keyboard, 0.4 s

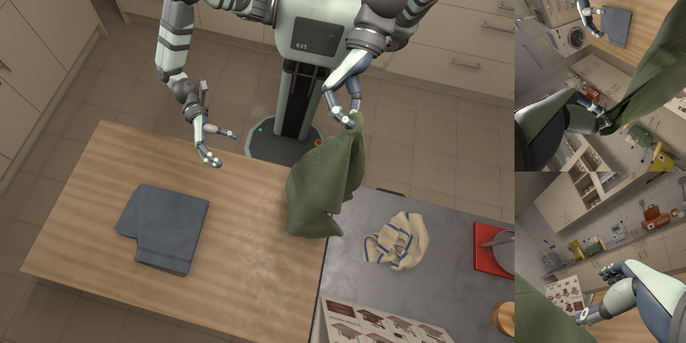R -61 729 360, 88 21 -43, -44 0 -90, 74, tips 12 -4 105, 17 83 106, 3 82 105, -11 83 102. L 178 467 288, 30 46 -84, 92 -37 12, 0, tips 15 -34 105, 19 -43 106, 4 -39 105, -10 -38 102. Base. Camera 1142, 3 93 38, 100 -3 0

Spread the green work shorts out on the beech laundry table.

R> x1 L> a4 f2 w5 i4 e11 l4
